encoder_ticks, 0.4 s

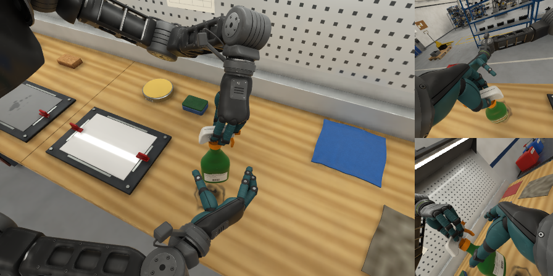R joints 40 -2 -25 55 95 -62 2, 592 123 245, -50 85 -16, 86 50 -1, 96, tips 15 -12 123, 21 106 124, 4 106 125, -13 107 122. L joints 41 34 -22 94 77 -93 -21, 540 196 282, -22 -13 -97, -53 85 1, 18, tips 16 -29 124, 24 -63 126, 7 -63 125, -10 -43 55. Torso joints 531. Camera 698 -106 701, -32 52 -79, 87 49 -3
2505,2023,1758,2672,3124,1347,2074,96,15,-12,123,21,106,124,4,106,125,-13,107,122,2511,2435,1802,3116,2929,984,1810,18,16,-29,124,24,-63,126,7,-63,125,-10,-43,55,531

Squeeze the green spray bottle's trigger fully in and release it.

2512,2018,1755,2650,3154,1347,2050,96,15,-12,123,21,106,124,4,106,125,-13,107,122,2520,2427,1795,3108,2933,979,1793,3,20,-57,114,22,-48,120,6,-51,119,-10,-43,56,531
